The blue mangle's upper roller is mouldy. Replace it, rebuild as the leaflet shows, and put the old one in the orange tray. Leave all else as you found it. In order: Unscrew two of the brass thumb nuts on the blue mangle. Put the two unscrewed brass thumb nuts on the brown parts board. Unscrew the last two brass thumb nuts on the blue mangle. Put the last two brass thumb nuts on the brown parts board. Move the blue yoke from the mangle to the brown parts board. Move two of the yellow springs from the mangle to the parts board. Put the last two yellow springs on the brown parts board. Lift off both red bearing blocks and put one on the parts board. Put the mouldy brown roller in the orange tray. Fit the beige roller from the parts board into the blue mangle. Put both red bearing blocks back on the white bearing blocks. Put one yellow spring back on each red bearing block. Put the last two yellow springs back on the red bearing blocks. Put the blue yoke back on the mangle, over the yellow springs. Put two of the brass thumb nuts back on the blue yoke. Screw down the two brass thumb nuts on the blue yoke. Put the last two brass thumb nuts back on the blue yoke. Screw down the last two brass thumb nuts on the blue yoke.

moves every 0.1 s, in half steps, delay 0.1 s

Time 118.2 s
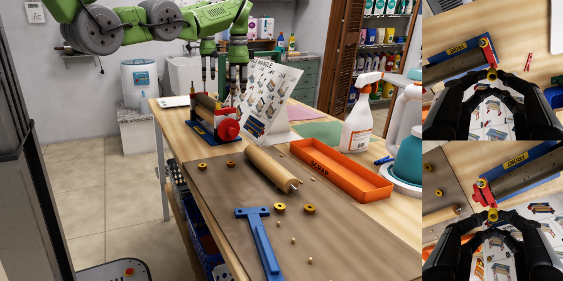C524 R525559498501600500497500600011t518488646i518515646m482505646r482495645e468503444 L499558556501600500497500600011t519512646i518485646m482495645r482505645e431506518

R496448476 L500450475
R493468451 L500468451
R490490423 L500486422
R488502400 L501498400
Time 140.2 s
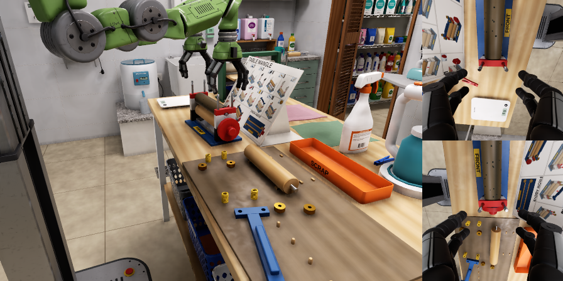C524 R515557491500600500591500542091t518446647i518554647m482553647r482447647e460502437 L486557557500600500409500459090t518553647i518447647m482446647r482554647e423516517

L499500498
R500500494 L501500496
hold
hold
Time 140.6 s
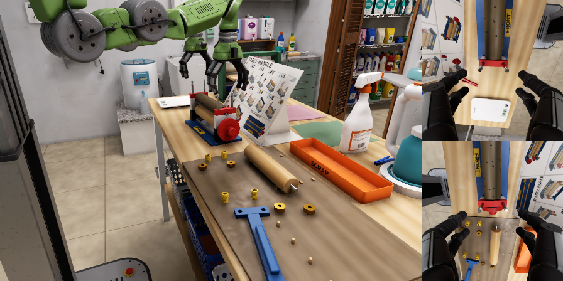C524 R516557491500600500591500542091t518446647i518554647m482553647r482447647e460502437 L486557557500600500409500459090t518553647i518447647m482446647r482554647e424517517

hold
R499508498 L497508497
R499522498501502502500 L495522498
R499536496 L495536498
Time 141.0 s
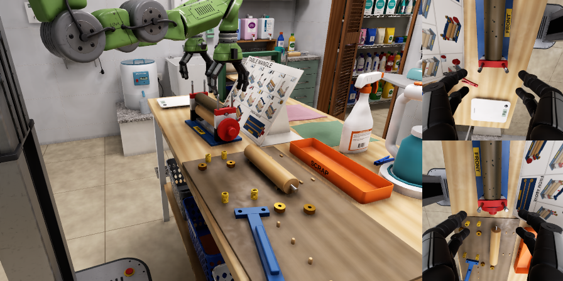C524 R516559491500600500591500541091t518446647i518554647m482553647r482447647e460503437 L486559556500600500409500459090t518553647i518447647m482446647r482554647e423517517

R499546496500500500500 L497546497
R499556498 L499554498503500501500
R499558498 L499558498
R499554498 L499554496
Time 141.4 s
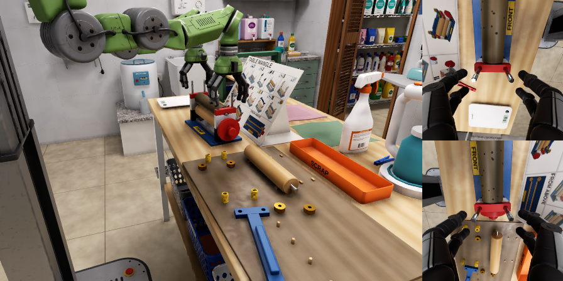C524 R516569491499600500591501541091t518446647i518554647m482553647r482447647e460507437 L486569557499600500409499459090t518553647i518447647m482446647r482554647e423523516

R497546497 L497544497499500498500
R497526497 L497524497
L497508497
hold
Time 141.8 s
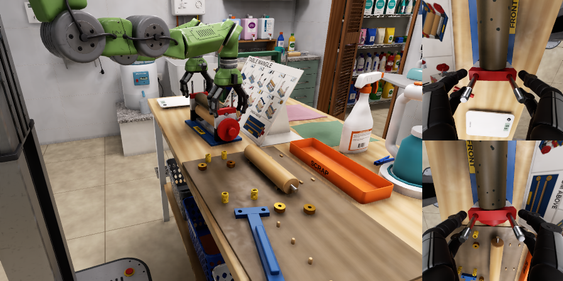C524 R516577491500600500591501541091t518446647i518554647m482553647r482447647e460511437 L486577556500600500409500459090t518553647i518447647m482446647r482554647e422528516

Rt500504500i500499500m500498500r500502500 Lt500496500i500502500m500501500r500498500
Rt500506500i500497500m500496500r500504500 Lt500494500i500504500m500504500r500496500
hold
Ri500497500m500496500r500505500 Li500505500r500496500
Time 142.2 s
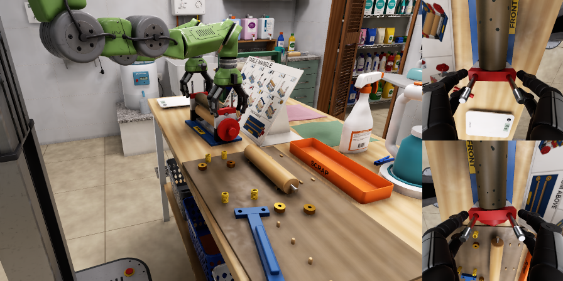C524 R516577491500600500591500541086t518451647i518552647m482551647r482449647e460511437 L486577556500600500409500459084t518549647i518449647m482448647r482552647e421528515

Ri500496500m500496500r500505500 Li500505500m500504500r500496500
Rm500496500r500505500 Li500505500m500504500r500496500
Rt500501500i500496500m500496500r500505500 Lt500499500i500505500r500496500
Rt500502500i500496500m500496500r500505500 Lt500498500i500500499m500504500r500496500
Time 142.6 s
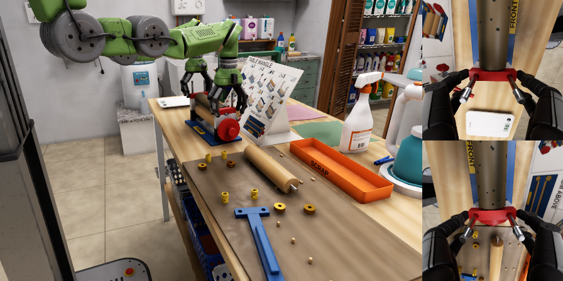C524 R516577491500600500591500541080t518452647i518549647m482546647r482454647e460511437 L486577556500600500409500459078t518548647i518453647m482452647r482547647e421528515

Rt500503500i500496500m500496500r500505500 Lt500497500m500504500r500495500
Rt500503500i500501500m500495500r500505500 Lt500501500m500504500
Rt500498500m500495500r500505500 Li500500501m500504500r500495500
Rm500495500r500505500 Li500501501m500504500r500495500
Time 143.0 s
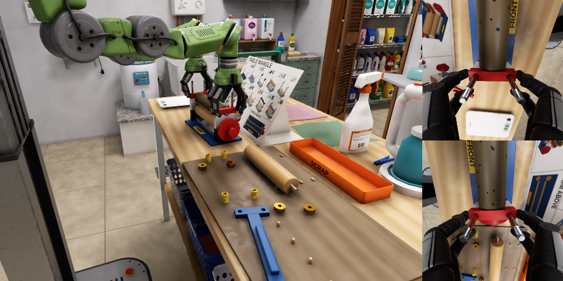C524 R516577491500600500591500541078t518454647i518548647m482542647r482460647e460511437 L486577556500600500409500459079t518547647i518452646m482456647r482543647e421528515

Rm500495500r500505500 Lm500505500r500495500
Ri500501500m500495500r500505500 Lt500501500m500505500r500495500
Rm500495500r500505500 Li500500499m500505500r500495500
Rm500495500r500505500 Li500500499m500505500r500495500
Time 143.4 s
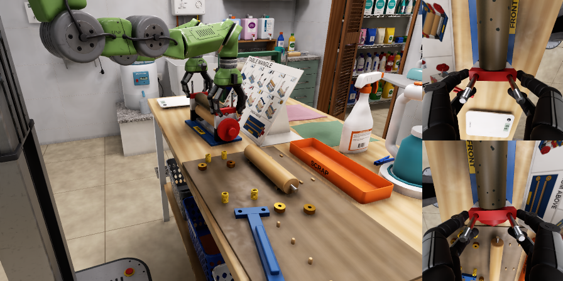C524 R516577491500600500591500541081t518451647i518549647m482536647r482465647e460511437 L486577556500600500409500459080t518548647i518452647m482462647r482537647e421528515

Rm500495500r500505500 Li500499500m500505500r500495500
Rm500494500r500505500 Li500500501m500505500r500495500
Rm500494500r500505500 Lm500505500r500495500
Rm500494500r500505500 Li500501500m500506500r500494500
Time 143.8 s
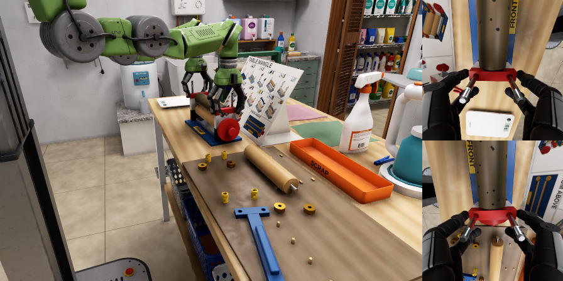C524 R516577491500600500591500541082t518451647i518549647m482530647r482471647e460511437 L486577556500600500409500459081t518549647i518452647m482467647r482532647e421528515

Rm500494500r500505500 Li500499500m500506500r500494500
Rm500494500r500505500 Li500499500m500506500r500494500
Rm500494500r500505500 Lm500506500r500494500
Rm500494500r500505500 Lm500506500r500494500
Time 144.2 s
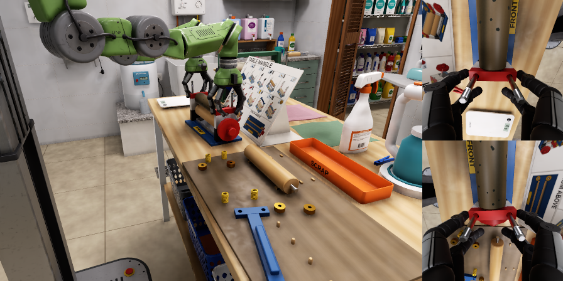C524 R516577491500600500591500541082t518451647i518549647m482524647r482476647e460511437 L486577556500600500409500459081t518549647i518451647m482473647r482525647e421528515

Rm500494500r500505500 Lm500506500r500494500
Rm500494500r500505500 Lm500506500r500494500
Rm500494500r500506500 Lm500506500r500494500
Rm500494500r500505500 Lm500506500r500494500
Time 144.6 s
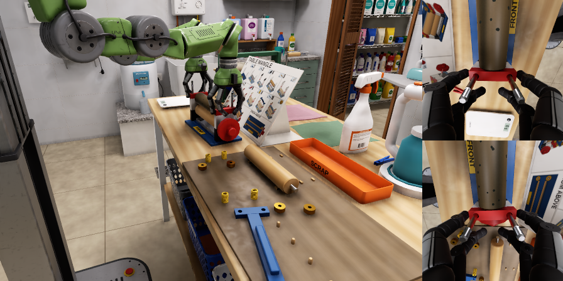C524 R516577491500600500591500541082t518451647i518549647m482517647r482482647e460511437 L486577556500600500409500459081t518549647i518451647m482480647r482518647e421528515

Rm500494500r500506500 Lm500506500r500494500
Rm500494500r500506500 Lm500506500r500494500
Rm500494500r500506500 Lm500506500r500494500
Rm500494500r500506500 Lm500506500r500494500
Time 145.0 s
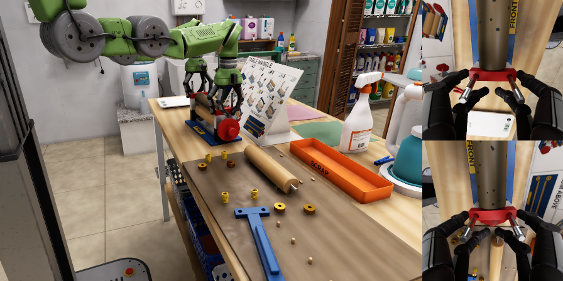C524 R516577491500600500591500541082t518451647i518549647m482510647r482488647e460511437 L486577556500600500409500459081t518549647i518451647m482487647r482512647e421528515

Rm500495500r500506500 Lm500506500r500494500
Rt500504500i500496500m500495498r500505498 Lm500507500r500495500
Rt500513499i500484499m500486492r500514493 Lt500491500i500510500m500510496r500491496
Rt500505499i500496499m500498499r500503499 Lt500497500i500502500m500504499r500497499
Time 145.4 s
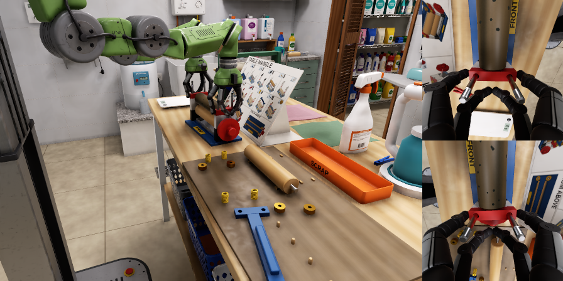C524 R516577491500600500591500541079t518453647i518548647m482506647r482493647e460511437 L486577556500600500409500459081t518549647i518451647m482493648r482506648e421528515

Rt500503500i500496500m500494498r500506498 Lt500495500i500504500r500498499
Rt500510499i500484499m500485493r500515493 Lt500494499i500509499m500511495r500489495
Rt500518499i500473497m500475486r500524487 Lt500486499i500521498m500521489r500479489
Rt500520498i500470496m500473484r500526485 Lt500480497i500531495m500528483r500472483
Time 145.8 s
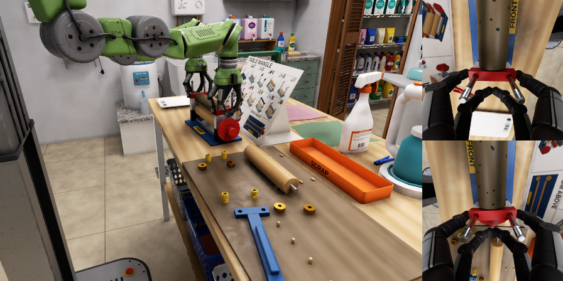C524 R516577491500600500591500541075t518455646i518546647m482505647r482494647e460512437 L486577556500600500409500459076t518545646i518453647m482494647r482506647e421528515

R499496496t500521497i500470495m500472484r500527484 L499496498
R499484496 L499484498t500479497i500530495m500529484r500472484
R497470499 L497470499
R497460499 L497458497
R497454499 L497454497
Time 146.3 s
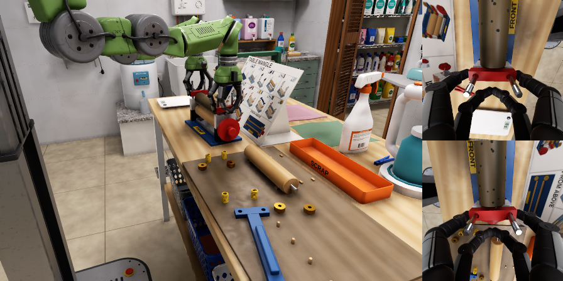C524 R516574491500600500591500541074t518456646i518546647m482504647r482494646e460510437 L486574557500600500409500459074t518544646i518454647m482495647r482505647e422527516

R499452496 L499454498
R499452496 L499454498
R499452496 L499452498
R499452498 L499452498
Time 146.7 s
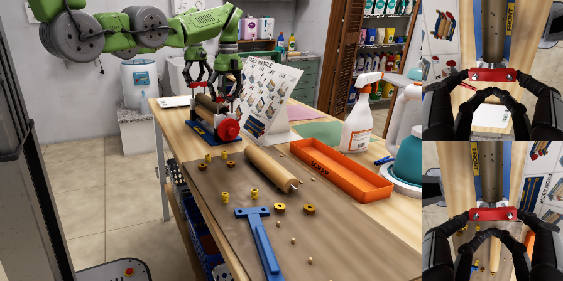C524 R516564491500600500591500541074t518456646i518546647m482504647r482494646e460506437 L486565557500600500409500459074t518544646i518454647m482495647r482505647e423522516

R499452498 L499454498e508464504
R498454494e505482502 L499452498e507458502
R500472477 L507452502e513454506
R500494453500502500500 L520450508e524448513
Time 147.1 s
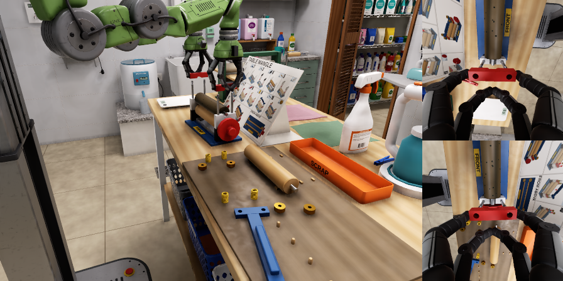C524 R516554491500600500591500541074t518456646i518546647m482504647r482494646e460501437 L486555557500600500409500459074t518544646i518454647m482495647r482505647e423515517

R503522429 L540444518e542440523
R506542413 L554442526e556442533
R507552404501502502500 L557442531e559444534
R507552404500504500500 L552448528e552446528
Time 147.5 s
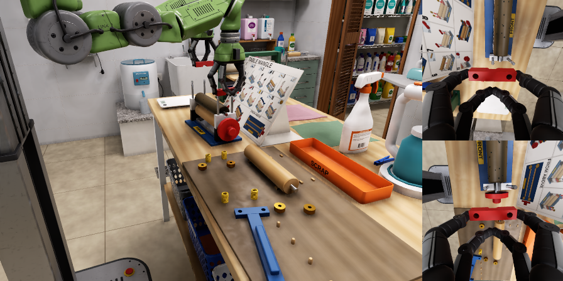C524 R517558477500600500592500540074t518456646i518546647m482504647r482494646e457506429 L494544561500600500409499459074t518544646i518454647m482495647r482505647e431503521

R505552405498504501500e489526474 L539458520e540460522
R503552406e479526459 L524470513
R503552406500502500500 L510484505
R502552404
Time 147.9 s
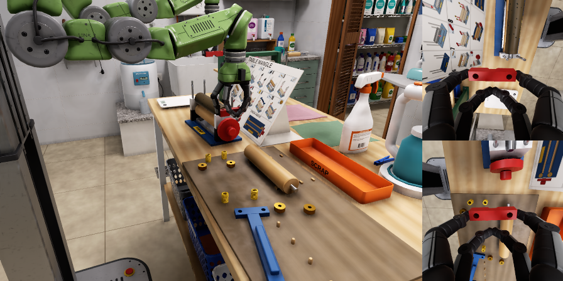C524 R519570457499600500592500538074t518456646i518546647m482504647r482494646e452513418 L503535566499600500409499459074t518544646i518454647m482495647r482505647e440494527

R505550405499502498500
R505552407
R505552407498504501500
R506552409
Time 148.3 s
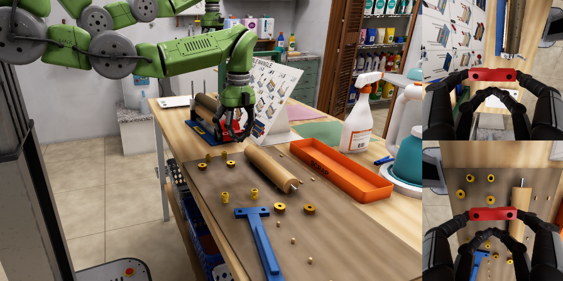C524 R520581437500600501593500537074t518456646i518546647m482504647r482494646e447520410 L503535566500600500409500459074t518544646i518454647m482495647r482505647e440494527

R504558416
R502560427499502498500
R499548449
R498538469
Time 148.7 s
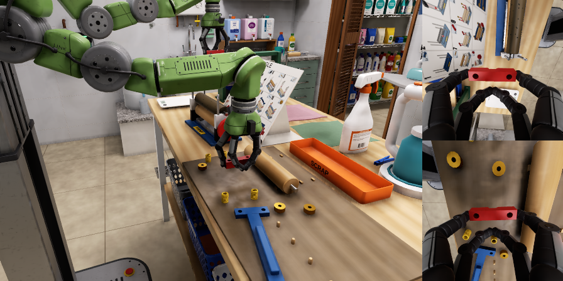C524 R522593419499600501594501535074t518456646i518546647m482504647r482494646e446525405 L504535566500600500409500459074t518544646i518454647m482495647r482505647e440494527

R499532485
R499530496
R498524501
R498518501
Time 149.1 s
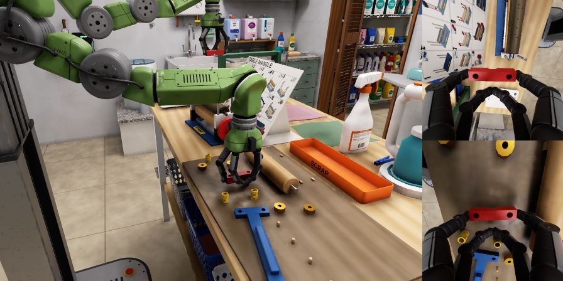C524 R522601415499600500594500535074t518456646i518546647m482504647r482494646e446528405 L503535566500600500409500459074t518544646i518454647m482495647r482505647e440494527

R498510501
R498502501t500515498i500477497m500479488r500521489
Rt500505500i500492500m500492497r500508497
Rt500499500i500501500m500501500r500499500
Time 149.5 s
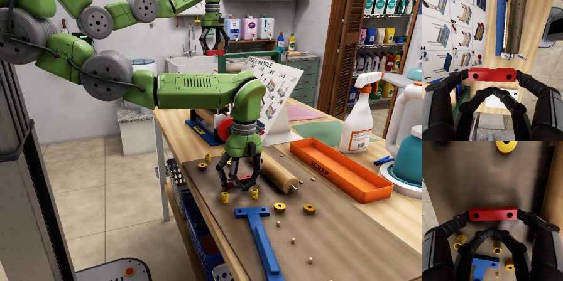C524 R522604415500600500594500535074t518456646i518546647m482504647r482494646e446529405 L504535566500600500409500459074t518544646i518454647m482495647r482505647e440494527

Rt500499500i500501500m500501500r500499500
Rt500498500i500502500m500502499r500498499
Rt500498500i500502500m500502499r500498499
Rt500495500i500505500m500506499r500494499
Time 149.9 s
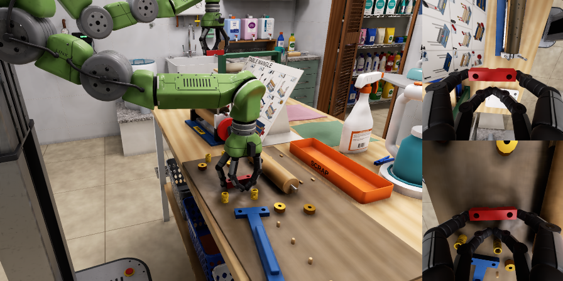C524 R522604415500600500594500535078t518454646i518548647m482506647r482492647e446529405 L503535566500600500409500459074t518544646i518454647m482495647r482505647e440494527

Rt500490500i500510500m500517500r500483500
Rt500486500i500515500m500527500r500473500
Rt500487500i500514500m500532500r500468500
Rt500493500i500508500m500529500r500470500
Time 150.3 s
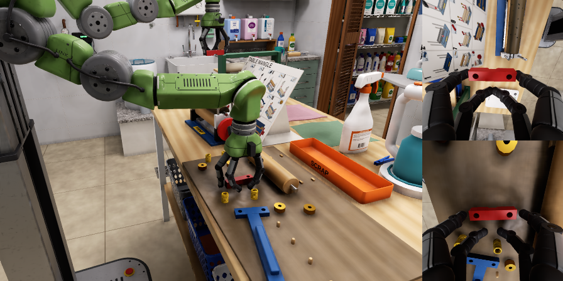C524 R522604415500600500594500535097t518444647i518558647m482520647r482478647e446529405 L504535566500600500409500459074t518544646i518454647m482495647r482505647e440494527

Rt500499500i500502500m500523500r500479500
Rt500503500i500498500
Rt500504500i500496500
Rt500504500i500495500
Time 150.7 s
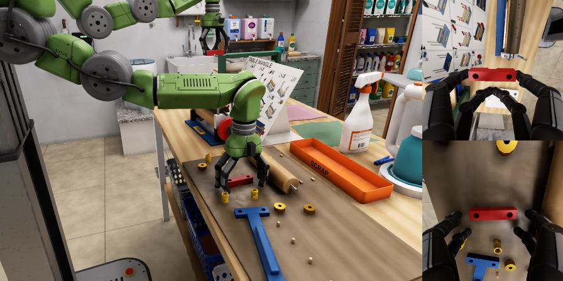C524 R522604415500600500594500535110t518438647i518565647m482550647r482449647e446529405 L504535566500600500409500459074t518544646i518454647m482495647r482505647e440494527

Rt500504500i500495500
Rt500504500i500495500
Rt500505500i500495500
Ri500495500
Ri500495500
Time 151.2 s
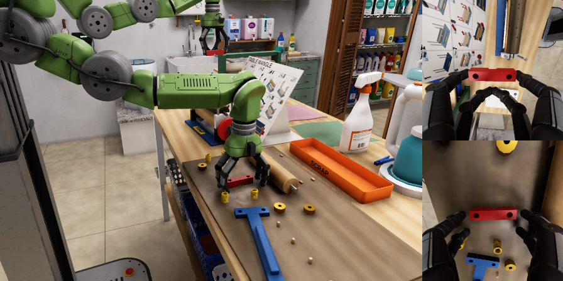C524 R522604415500600500594500535095t518446647i518557647m482553647r482448647e446529405 L503535566500600500409500459074t518544646i518454647m482495647r482505647e440494527

R497490499
R497478499
R499468498
R497462499
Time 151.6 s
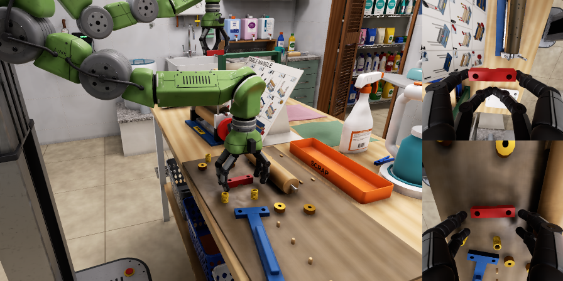C524 R522601415500600500594500535090t518447647i518553647m482553647r482448647e446528405 L504535566500600500409500459074t518544646i518454647m482495647r482505647e440494527

R499452503500498500500
R497442510500492500500t500499500
R492438532500472500500t500505500i500495500m500495500r500506500
R487442564501446502500t500511500i500489500m500489500r500512500
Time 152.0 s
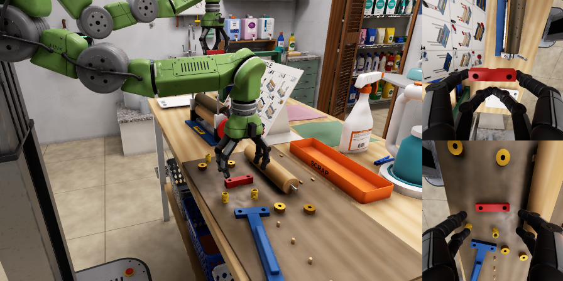C524 R521590417501600500592499540090t518447647i518553647m482553647r482448647e445525405 L504535566500600500409500459074t518544646i518454647m482495647r482505647e440494527

R482446583499430503500t500511500i500489500m500489500
R483446589500426500500t500509500i500489500m500490500r500505500
R483446589500426500500t500505500i500495500m500495500r500505500
R482446587501424502500t500504500i500496500m500496500
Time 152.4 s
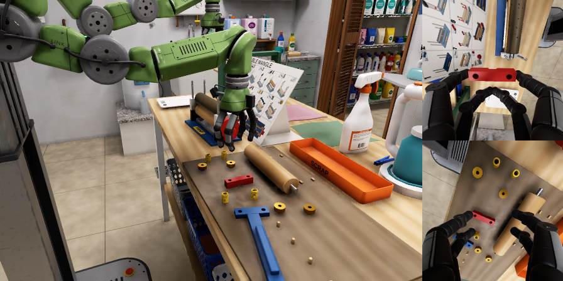C524 R518579434501600500561500579066t518459647i518541647m482541647r482458647e444521408 L504535566500600500409500459074t518544646i518454647m482495647r482505647e440494527

R482444587501424502500t500501500i500491499m500490499r500511499
R482446587501424502500t500501500i500499500m500499500r500502500
R482446587501426502500
R482446587501426502500 L497498499
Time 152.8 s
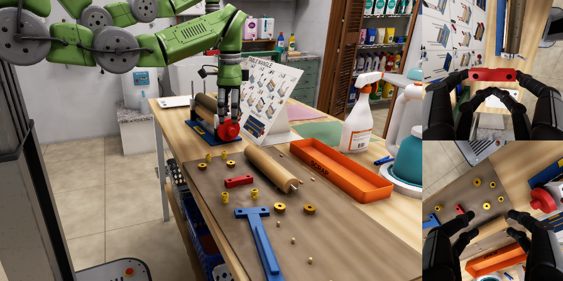C524 R514567453500600499509501600058t518461647i518536647m482535647r482465646e447517415 L503535566500600500409500459074t518544646i518454647m482495647r482505647e440494527

R482448587503426501500m500502500
R482452587503426501500
R481464585500426500500
R481480585500426500500
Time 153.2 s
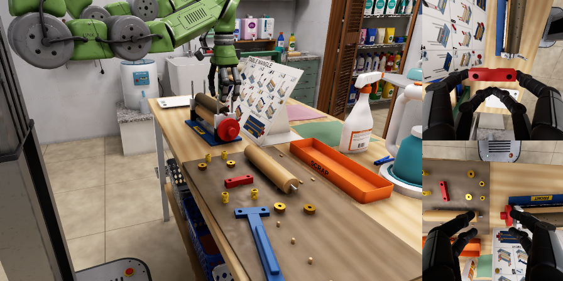C524 R511556473500600500454500589061t518461647i518538647m482538647r482462647e452511424 L503535566500600500409500459074t518544646i518454647m482495647r482505647e440494527

R481494585503426501500
R484498586503426501500
R483498584502426499500
R481498585502426499500
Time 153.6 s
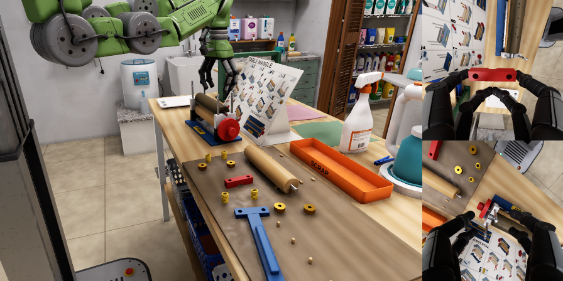C524 R507555492499600499414500551061t518461647i518538647m482539647r482462647e456510435 L503535566500600500409500459074t518544646i518454647m482495647r482505647e440494527

R481500585502426499500
R483502584504426499500
R482504583504430499500
R483506578502432499500
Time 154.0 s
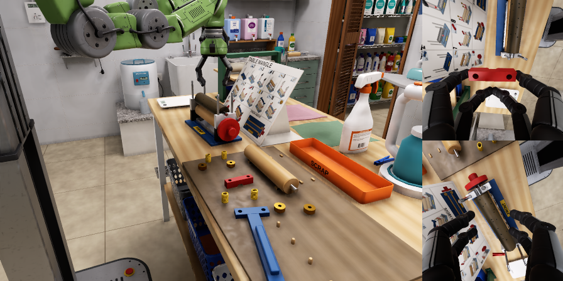C524 R504556511499600499400499497061t518461647i518538647m482539647r482462647e459508448 L503535566500600500409500459074t518544646i518454647m482495647r482505647e440494527

R487506564502444499500
R490504544504460499500
R495502523504476499500
hold
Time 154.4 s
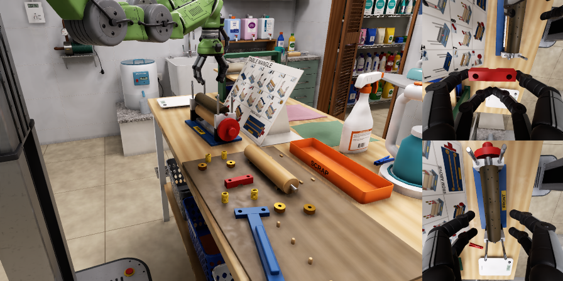C524 R501557524499600499408499461061t518461647i518538647m482539647r482462647e460505459 L503535567500600500409500459074t518544646i518454647m482495647r482505647e440494527

R499498496
hold
hold
hold
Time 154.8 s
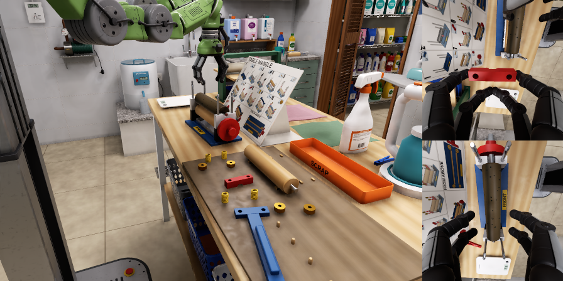C524 R501557524500600500409500459061t518461647i518538647m482539647r482462647e460505459 L503535566500600500409500459074t518544646i518454647m482495647r482505647e440494527

R498526494
R499552492
R499562492500502500500
R500554494
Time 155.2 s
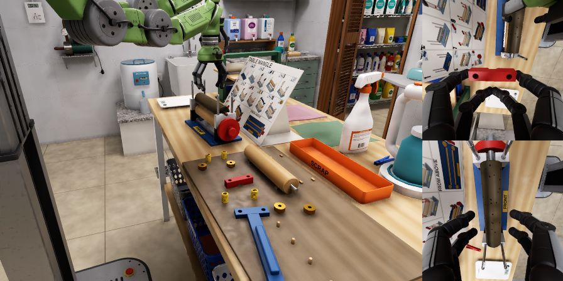C524 R501564524500600500409499459061t518461647i518538647m482539647r482462647e460508459 L503535566500600500409500459074t518544646i518454647m482495647r482505647e440494527

R498554494
R499552496501500497500
R497546497
R497538497
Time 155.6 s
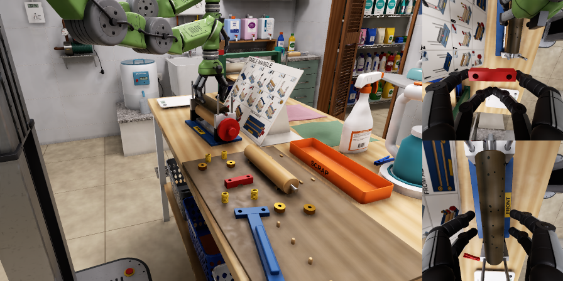C524 R501576523500600499408500460061t518461647i518538647m482539647r482462647e459512458 L503535566500600500409500459074t518544646i518454647m482495647r482505647e440494527

R499522496
hold
R499498496
Rt500503500i500497500m500497500r500503500
Rt500505500i500495500m500495500r500505500
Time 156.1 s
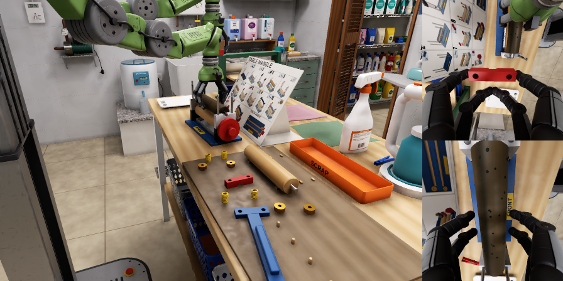C524 R501581523500600500408500460061t518461647i518538647m482539647r482462647e459514458 L503535566500600500409500459074t518544646i518454647m482495647r482505647e440494527

Rt500505500
Rt500505500i500495500m500495500r500505500
Rt500505500i500495500m500495500r500505500
Rt500505500i500494500m500495500r500505500
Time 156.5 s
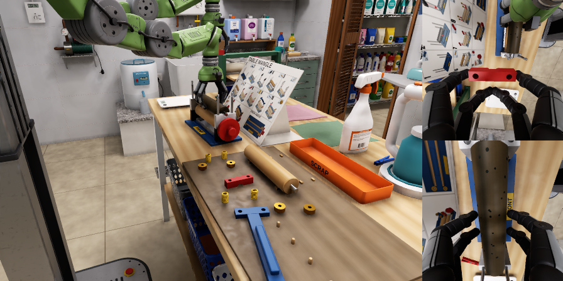C524 R501580524500600500408500460050t518467647i518533647m482533647r482467647e459514458 L503535566500600500409500459074t518544646i518454647m482495647r482505647e440494527

Rt500505500i500494500m500495500r500505500
Rt500507498i500489497m500489497r500510497
Rt500523492i500467488m500467488r500532488
Rt500536483i500450473m500450473r500549473
R499494496t500540480i500447468m500446468r500553468
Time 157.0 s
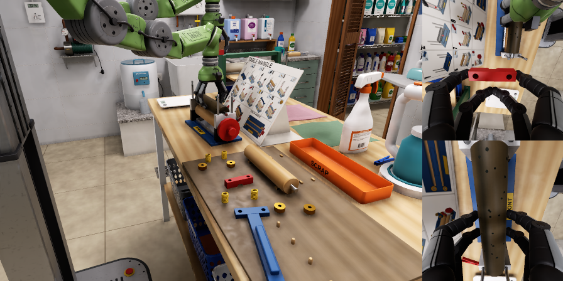C524 R501581523500600500409500460043t518471646i518530647m482530646r482471646e459514458 L503535566500600500409500459074t518544646i518454647m482495647r482505647e440494527

R499474496r500552469
R497448497i500447468
R497428499t500538481r500551470
R497420497
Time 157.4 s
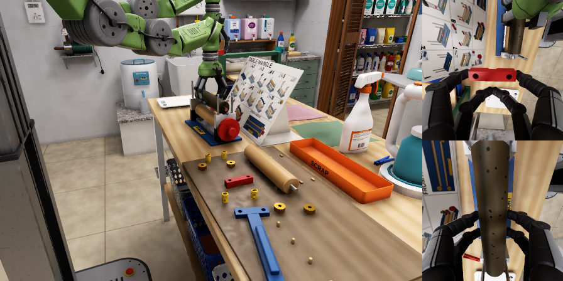C524 R501574523501600500408500460042t518472646i518530646m482530646r482472646e459514458 L504535566500600500409500459074t518544646i518454647m482495647r482505647e440494527

R499414498
R499416498
R499420498
R500422494
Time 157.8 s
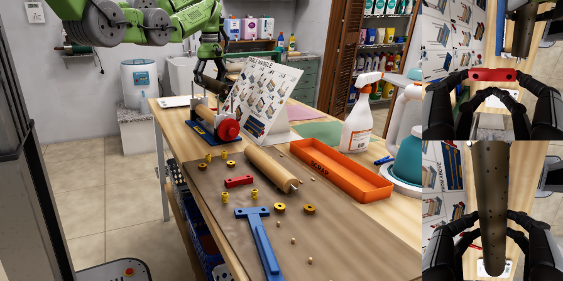C524 R501558523501600500409501460042t518472646i518530646m482530646r482472646e459507458 L503535566500600500409500459074t518544646i518454647m482495647r482505647e440494527

R510438480
R521460459
R536480434501502502500
R549492417
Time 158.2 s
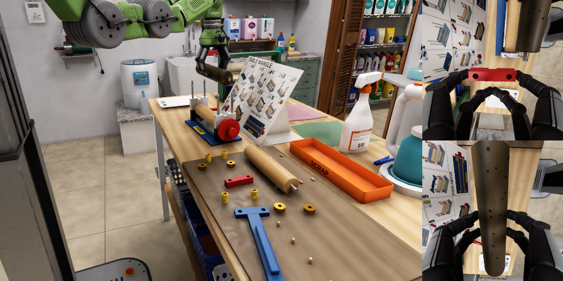C524 R505548518501600500408501460042t518472646i518530646m482530646r482472646e460502456 L503535567500600500409500459074t518544646i518454647m482495647r482505647e440494527

R555498409500502500500
R555498409
R555500409498502501500
R554498411498502501500
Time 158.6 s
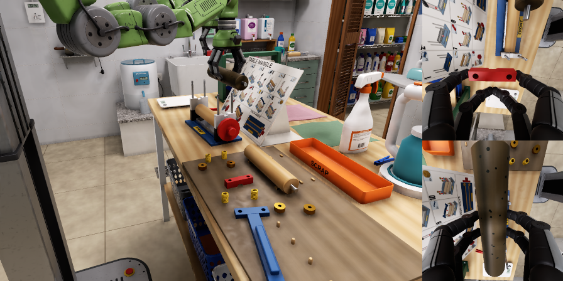C524 R517548499500600501408501461041t518472646i518530646m482530646r482472646e464505446 L504535566500600500409500459074t518544646i518454647m482495647r482505647e440494527

R554500411
R553500409500502500500
R555502409500504500500
R554506411
